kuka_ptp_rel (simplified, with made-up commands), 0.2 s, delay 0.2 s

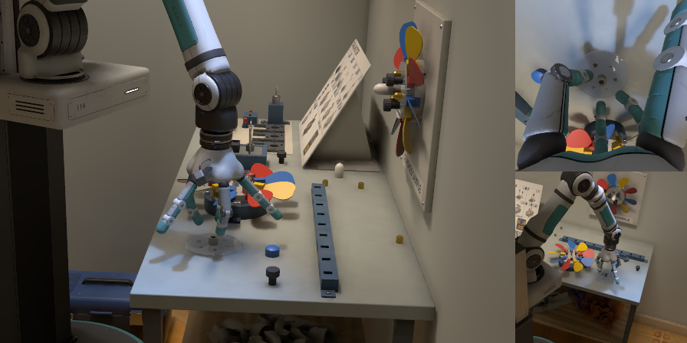R joints 13 33 117 0 30 -151, 509 -104 49, 0 0 -100, -75 67 0, 51, tips 0 -33 147, 113 -37 129, 20 27 147, -20 27 147, -113 -37 129. Torso joints 633. Camera 1183 -1358 614, -40 86 -31, 90 43 3

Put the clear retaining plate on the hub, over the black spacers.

PTP_REL {A1 0.13, A2 0.76, A3 -0.27, A4 -0.04, A5 -0.43, A6 1.94}
GRIP(43.0)
SET_thumb({thumb_x 0.0, thumb_y 5.0, thumb_z 0.1})
SET_middle({middle_x -2.7, middle_y -3.5, middle_z 0.1})
SET_ring({ring_x 2.6, ring_y -3.6, ring_z 0.1})
